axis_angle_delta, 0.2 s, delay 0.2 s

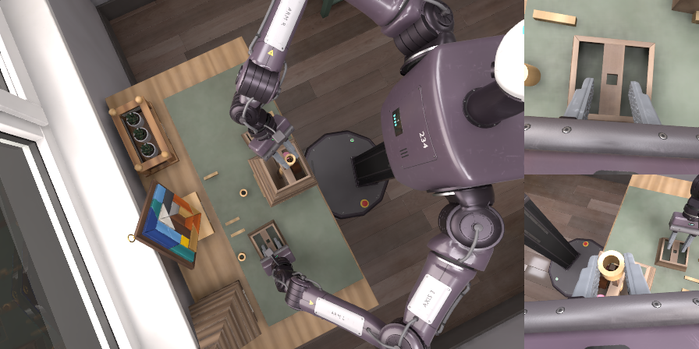R 410 3 395, -46 54 -71, 77 64 0, 28. L 497 264 59, 18 -47 -86, -93 -36 0, 42. Base. Camera 503 125 1191, -2 -11 -99, -99 16 0

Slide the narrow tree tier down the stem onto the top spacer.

right position: 0.0 0.1 -7.1; rotation: 0.45 -0.82 -0.35 0.1; gripper: 0.0
left position: 0.0 0.1 -0.9; rotation: 0.88 0.47 -0.03 0.3; gripper: 0.2
base: 0.0 0.0 0.0
